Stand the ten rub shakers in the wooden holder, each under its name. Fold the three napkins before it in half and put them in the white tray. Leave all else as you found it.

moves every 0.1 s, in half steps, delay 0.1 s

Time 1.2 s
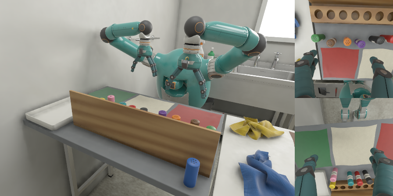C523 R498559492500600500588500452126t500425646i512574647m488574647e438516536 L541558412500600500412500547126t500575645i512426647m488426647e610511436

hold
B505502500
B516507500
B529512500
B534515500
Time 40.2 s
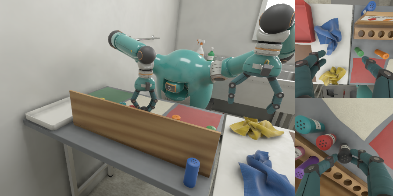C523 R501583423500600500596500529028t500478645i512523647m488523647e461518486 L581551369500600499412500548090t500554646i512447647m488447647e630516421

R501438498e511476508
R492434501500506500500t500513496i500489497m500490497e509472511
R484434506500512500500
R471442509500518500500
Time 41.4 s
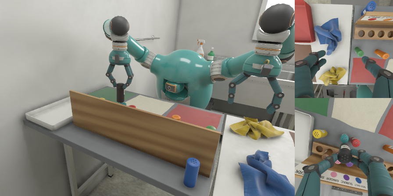C523 R471558428501600500599499485027t500478645i512523647m488522646e454509499 L581551369500600499412500548090t500554646i512447647m488447647e630516421

R412506503500530503500e481512513
R411508501500528500500e483514507
R415514498500526500500e486518500
R427516495500520500500e491518496
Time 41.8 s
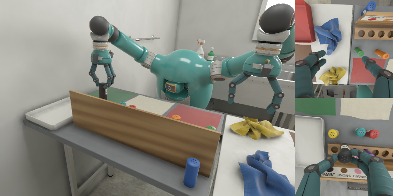C523 R452559429501600500593500464027t500478645i512523647m488522646e449512502 L581551369500600499412500548090t500554646i512447647m488447647e630516421

R445520491499514502500e496516492
R465526490499508502500
R480534490502504501500
R485540490500502500500
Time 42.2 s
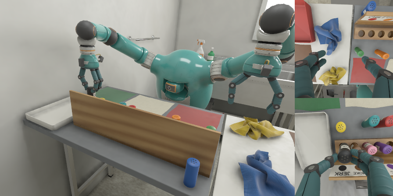C523 R441565427500600500589500455027t500478645i512523647m488522646e448516501 L581551369500600499412500548090t500554646i512447647m488447647e630516421

R487544491
R492538494499502502500
R495526497
R498512499
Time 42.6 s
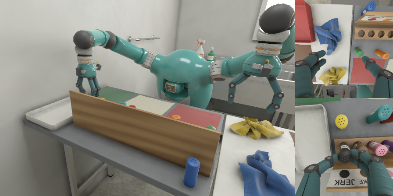C523 R439573425500600500589500454027t500478645i512523647m488522646e446520499 L581551369500600499412500548090t500554646i512447647m488447647e630516421

R500504500
hold
hold
R498504499501500498500
R497510498502500497500
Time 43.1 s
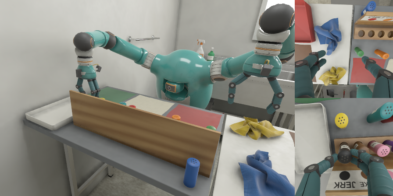C523 R438574425500600500589500454027t500478645i512523647m488522646e446521499 L581551369500600499412500548090t500554646i512447647m488447647e630516421

R497516498
R498518499
R500520500
R500522500e498502503
